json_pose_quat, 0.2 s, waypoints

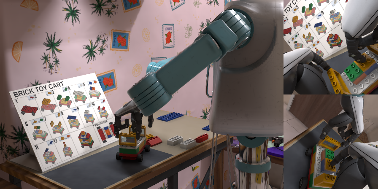R 400 68 106, 1 0 -100, 36 93 1, 47, tips 15 5 125, 15 89 125, 6 44 75. L 406 184 109, -1 0 -100, -99 -11 1, 38, tips 17 -11 125, 16 -83 125, 6 -45 63. Base. Camera -203 1427 585, 39 -89 -23, -92 -40 -2
{"right": {"position": [0.400, 0.068, 0.106], "rotation": [0.002, 0.183, 0.983, 0.003], "gripper": 0.047, "thumb": [0.015, 0.005, 0.125], "index": [0.015, 0.089, 0.125], "middle": [0.006, 0.044, 0.075]}, "left": {"position": [0.406, 0.184, 0.109], "rotation": [0.003, 0.744, -0.668, -0.005], "gripper": 0.038, "thumb": [0.017, -0.011, 0.125], "index": [0.016, -0.083, 0.125], "middle": [0.006, -0.045, 0.063]}, "base": [0.000, 0.000, 0.000]}

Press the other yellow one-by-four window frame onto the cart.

{"right": {"position": [0.399, 0.068, 0.104], "rotation": [0.001, 0.184, 0.983, -0.001], "thumb": [0.015, 0.004, 0.125]}, "left": {"position": [0.406, 0.185, 0.106], "gripper": 0.022, "thumb": [0.020, -0.050, 0.114], "index": [0.019, -0.044, 0.115], "middle": [0.006, -0.045, 0.062]}}
